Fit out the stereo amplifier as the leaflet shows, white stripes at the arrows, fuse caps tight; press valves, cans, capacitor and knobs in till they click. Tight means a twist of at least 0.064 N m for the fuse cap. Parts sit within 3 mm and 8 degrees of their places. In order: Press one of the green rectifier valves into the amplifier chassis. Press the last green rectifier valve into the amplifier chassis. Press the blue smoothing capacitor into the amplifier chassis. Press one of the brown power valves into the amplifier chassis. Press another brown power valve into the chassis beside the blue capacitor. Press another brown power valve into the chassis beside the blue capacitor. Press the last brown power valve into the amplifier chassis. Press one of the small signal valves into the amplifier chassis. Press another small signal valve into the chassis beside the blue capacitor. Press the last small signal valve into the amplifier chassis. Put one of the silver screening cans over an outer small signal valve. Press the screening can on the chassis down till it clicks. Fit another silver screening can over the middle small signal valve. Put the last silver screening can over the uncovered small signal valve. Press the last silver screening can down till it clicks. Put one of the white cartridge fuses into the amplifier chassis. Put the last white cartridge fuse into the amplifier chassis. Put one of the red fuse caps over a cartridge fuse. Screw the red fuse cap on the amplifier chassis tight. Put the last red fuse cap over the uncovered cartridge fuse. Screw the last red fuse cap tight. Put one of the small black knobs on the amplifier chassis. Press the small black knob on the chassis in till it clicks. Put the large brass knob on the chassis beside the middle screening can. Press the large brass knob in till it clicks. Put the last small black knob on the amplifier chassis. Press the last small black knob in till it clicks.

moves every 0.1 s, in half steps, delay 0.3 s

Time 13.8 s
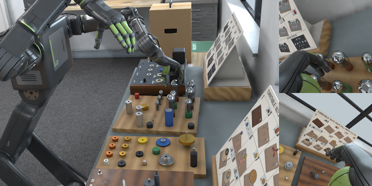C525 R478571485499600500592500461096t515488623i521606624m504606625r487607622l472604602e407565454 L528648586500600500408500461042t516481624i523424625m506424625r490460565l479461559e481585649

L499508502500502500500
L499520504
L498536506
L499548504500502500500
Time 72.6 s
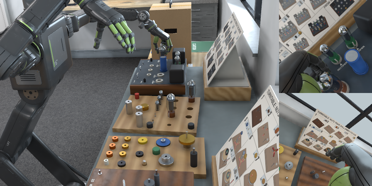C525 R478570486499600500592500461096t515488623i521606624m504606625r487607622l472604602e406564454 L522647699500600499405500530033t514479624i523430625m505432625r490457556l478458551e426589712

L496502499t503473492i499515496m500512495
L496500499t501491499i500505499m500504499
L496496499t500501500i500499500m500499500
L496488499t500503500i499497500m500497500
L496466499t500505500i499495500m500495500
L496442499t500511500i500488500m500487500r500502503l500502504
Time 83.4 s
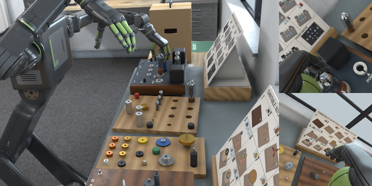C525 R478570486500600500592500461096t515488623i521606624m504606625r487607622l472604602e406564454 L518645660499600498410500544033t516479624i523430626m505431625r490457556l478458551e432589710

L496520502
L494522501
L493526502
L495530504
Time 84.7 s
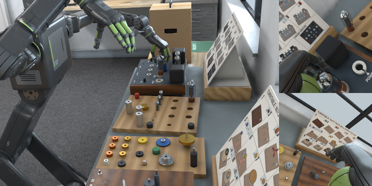C525 R478570486500600500592500461096t515488623i521606624m504606625r487607622l472604602e406564454 L518648660500600498410501544033t516478624i523430625m505431625r490457556l478458551e432590710

R497498500 Lt501482496i499510498m500508497
L496504502t501500500i500501500m500501500
L496500502t500502500i500498500m500498500
L496492502t500504500i500496500m500496500
L494470501t500509500i500490500m500490500r500501502l500501501
L497444500t499510500i500488500m501487500r500503503l501503503
Re498500499 L498420499t499506500i500492500m501492500r500502506l500501504e501480498
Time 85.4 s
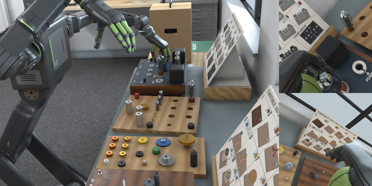C525 R478570486500600500592500461096t515488623i521606624m504606625r487607622l472604602e406564454 L518648660500600498410500544037t516480624i523428626m505429625r490457556l478458551e432590710

L502410491502502501500i500498500r500501504l501501503
L517434465502506501500t500499500l500499504
L535472436500508500500m500501500r500500502l501501504
L545502416501510498500r500500502l501501504
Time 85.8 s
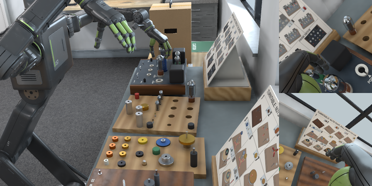C525 R478570486500600499592500461096t515488623i521606624m504606625r487607622l472604602e406564454 L517637660499600498410500544058t515489624i523416626m506417625r490460559l478460554e431588710

L548522408501512498500r500500502
L547530407500514500500r500500502
L545532409500514500500r500500502e573500442
L547532407500512497500r500500502
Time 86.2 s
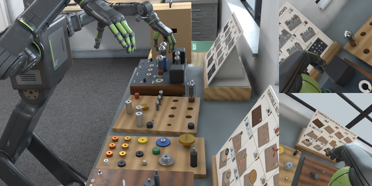C525 R478570486500600499592500461096t515488623i521606624m504606625r487607622l472604602e406564454 L526630646499600499414500550056t515489624i523417626m506418625r490460563l479461559e447586702

L548530408500512497500
L547532410501512498500
L546530412501512498500
L541528421500510497500
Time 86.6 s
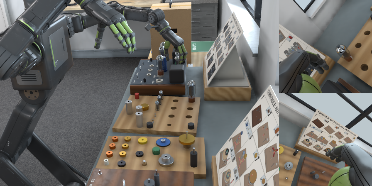C525 R478570486500600499592500461096t515488623i521606624m504606625r487607622l472604602e406564454 L535637628499600499418499558056t515489624i523417626m506418625r490460565l479461560e459586692

L534522433498510499500
L526514454
L514508473500504497500
L506504489
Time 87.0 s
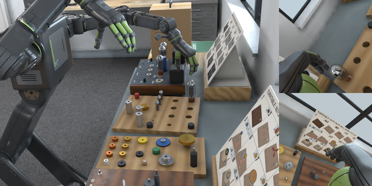C525 R478570485500600500592500461096t515488623i521606624m504606625r487607622l472604602e406564454 L547645607499600500424499565056t515489624i523417626m506418625r490460566l479461560e474591672

L501500498
L499498502
hold
hold
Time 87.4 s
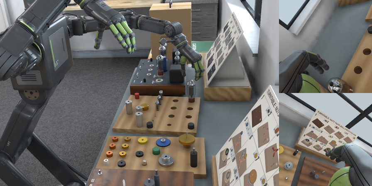C525 R478570485500600500592500461096t515488623i521606624m504606625r487607622l472604602e406564454 L550647601500600500426500568056t515489624i523417626m506418625r490460566l479461560e476592668

hold
L496498505
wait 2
L498498503
hold
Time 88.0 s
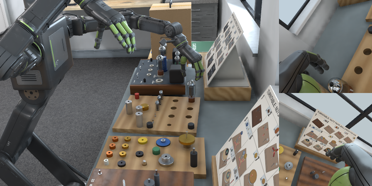C525 R478570485500600500592500461096t515488623i521606624m504606625r487607622l472604602e406564454 L550647601500600500426500568056t515489624i523417626m506418625r490460566l479461560e475592668

hold
L499508502e501500496
L500518503e502504494
L502532501500498500500e506510489
L500546503
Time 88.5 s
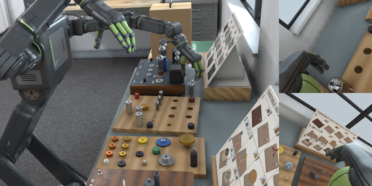C525 R478570486500600500592500461096t515488623i521606624m504606625r487607622l472604602e406564454 L550647602500600500426500567056t515489624i523417626m506418625r490460566l479461560e475592668

L502544501500498500500
L499540502
L497528500
L499516502
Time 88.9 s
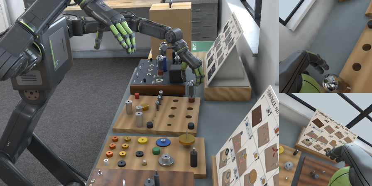C525 R478571485500600500592500461096t515488623i521606624m504606625r487607622l472604602e406565454 L551655602500600500425500567056t515489624i523417626m506418625r490460566l479461560e476594667

hold
hold
hold
Lt500495500i500504500m500505500
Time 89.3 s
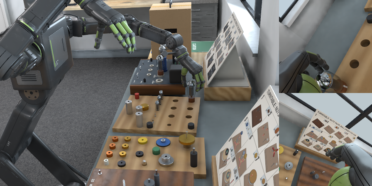C525 R478570486500600500592500461096t515488623i521606624m504606625r487607622l472604602e406564454 L551661602500600500425499566056t515489624i523417626m506418625r490460566l479461560e476598666

hold
Lt500495500i500504500m500505500
Lt500496500i500505500m500505500
Lt500496500i500505500m500505500
Lt500496500i500506500m500505500
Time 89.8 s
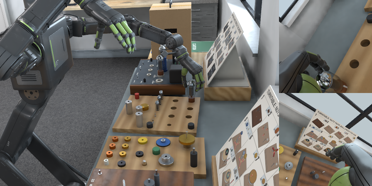C525 R478570485500600500592500461096t515488623i521606624m504606625r487607622l472604602e406564454 L551661602500600500425499566048t515485624i523421626m506422625r490460566l479461560e476598666

Lt500496500i500507500m501505500
Lt500496500i500507500m501505500
Lt500496499i500504499m500502499
Lt501483497i499508498m499506498r500500498l500499498
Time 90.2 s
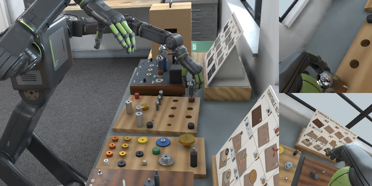C525 R478570485500600500592500461096t515488623i521606624m504606625r487607622l472604602e406564454 L551661602500600500425499566038t515481624i523427626m506428625r490460566l479461560e476598666

Lt502472492i499512496m499511496r500500497l501500497
Lt503469491i498515496m500513495r500500497l501500497
L496492502t503469490i498517495m500515495r500500497l501500497
L496484502t503470491r500500497
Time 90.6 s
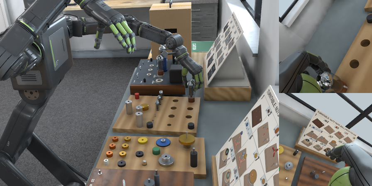C525 R478570485500600500592500461096t515488623i521606624m504606625r487607622l472604602e406564454 L551661602500600500425499566034t515479624i524429626m506430625r490460564l479461558e476598666

L498468503r500500497l500500498
L498450503r500500497l500500498
L489432511500504500500
L474422528500510500500r500499497l500499498
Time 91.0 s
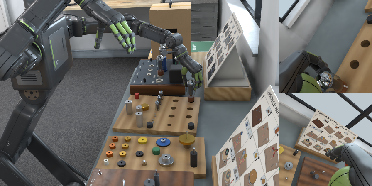C525 R478570486500600500592500461096t515488623i521606624m504606625r487607622l472604602e406564454 L550659602500600500425499566033t515478624i524429625m506431625r490460561l479461555e476597666

L460420545500514500500e477464553
L449428556500518500500e468470561
Re500498500 L445432561500520500500r500499499l500499499e462476562
L444432563499520502500
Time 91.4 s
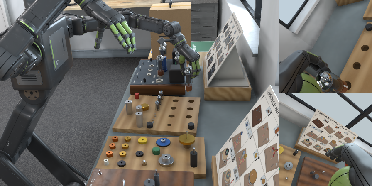C525 R478571485500600500592500461096t515488623i521606624m504606625r487607622l472604602e406564454 L547644606500600500428500570033t515478624i524429625m506431625r490460558l479460553e474592671

L444438563500520503500
L441440563500522500500m499514495r499499499l500499499
L439460566500524500500
L435490571500524503500
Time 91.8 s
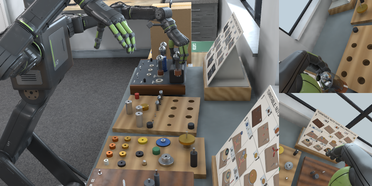C525 R478570486500600500592500461096t515488623i521606624m504606625r487607622l472604602e406564454 L536630619500600500439500579033t515478624i524429625m506431625r490459557l478459552e465586685

L441528563500522503500
L454562550499518502500
L466576537499512502500
L475570526500508503500e477512517
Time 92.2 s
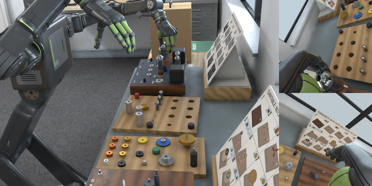C525 R478570486500600500592500461096t515488623i521606624m504606625r487607622l472604602e406564454 L523624633500600500453500588033t515478624i524429625m505431625r490458556l478458551e454585696

L481552518502506501500e485508509
L487530510500504500500e491510505
L491516505e495506504
L496504502500502500500
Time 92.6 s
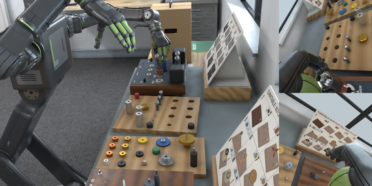C525 R478570486500600500592500461096t515488623i521606624m504606625r487607622l472604602e406564454 L516639640500600500461500592033t515478624i524429625m505431625r490458556l478458551e446590703

hold
hold
hold
L497498500
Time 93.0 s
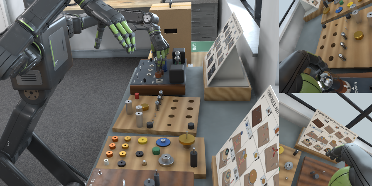C525 R478570486500600500592500461096t515488623i521606624m504606625r487607622l472604602e406564454 L515643641500600500463500593033t515478624i524429625m505431625r490458556l478458551e445591704

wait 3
L500502497t503466488i498519495m500515494r500499500
L504506495502502501500t503465487m500516494
L504506495503504502500
L500506497t503465487
L498508499
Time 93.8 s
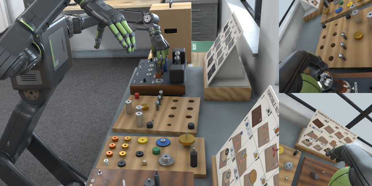C525 R478570486500600500592500461096t515488623i521606624m504606625r487607622l472604602e406564454 L515643641500600500463500593033t515478624i524429625m505431625r490458556l478458551e445591703

L497508500
L497510500
L497512500
L496516502
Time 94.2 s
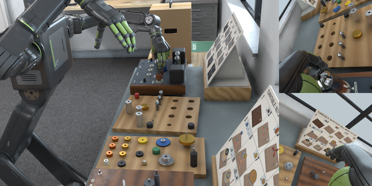C525 R478570486500600500592500461096t515488623i521606624m504606625r487607622l472604602e406564454 L515645640498600501465498594033t516478624i524429626m506431625r490457556l478458551e447592702

L496520502
L495524504
L495526504
L495530504
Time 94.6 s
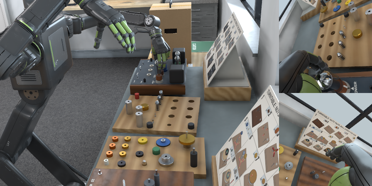C525 R478570486500600500592500461096t515488623i521606624m504606625r487607622l472604602e406564454 L515647640499600501465499593033t515478624i524429626m506430625r490457556l478458551e447593702

L495530504
hold
L495526504
L496516502
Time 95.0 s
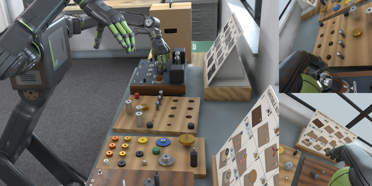C525 R478570486500600500592500461096t515488623i521606624m504606625r487607622l472604602e406564454 L515648640499600501464499593033t515478624i524430626m506431625r490457556l478458551e447593702

L496508502
L496506502
hold
hold
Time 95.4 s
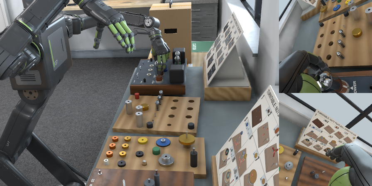C525 R478570486500600500592500461096t515488623i521606624m504606625r487607622l472604602e406564454 L515648640499600501464499593033t515478624i524430625m506431625r490457556l478458551e447593702

L496506502t503473492i498514496m500512496
L497504500t501491498i499505499m500504499
L497500500t500501500i500499500m500499500
L496494502t500503500i500497500m500497500
L496474502t500504500i500495500m500495500
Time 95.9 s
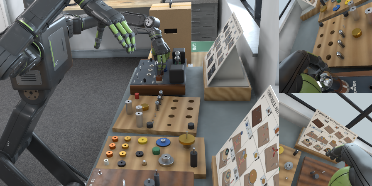C525 R478570486500600500592500461096t515488623i521606624m504606625r487607622l472604602e406564454 L515648640499600501465499594033t515479624i524430625m506431625r490457556l478458551e447593702

L497448500t500509500i500489500m500488500r500500503l501502504
L497422500t500507500i500491500r500501504l500501503
L497412498500496500500t500504500i500495500m501494500r500502507l501502506e502472501
L498436486500484500500l500501503
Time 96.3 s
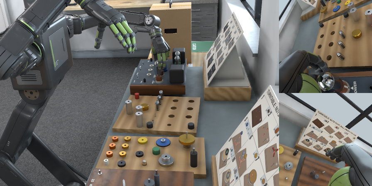C525 R478570486500600500592500461096t515488623i521606624m504606625r487607622l472604602e406564454 L515642641498600501465498594046t515485624i524423626m506424625r490457557l478459552e446592703

L498468473500474500500t501499500r500500503l500500503
L499500466500468500500r500500502l500500502
L499516466500466497500r500500502
L499528466500466497500
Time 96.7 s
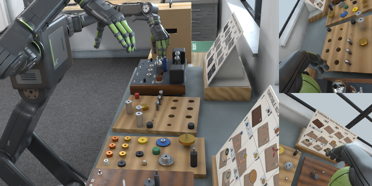C525 R478570486500600500592500461096t515488623i521606624m504606625r487607622l472604602e406564454 L515630639498600501457498590056t515489624i524418626m507418625r490459563l478461557e446588703

L499532466498466499500l501500501
L497538465498466499500r500501501
L496542466498466499500
L497544468498468499500e522504484
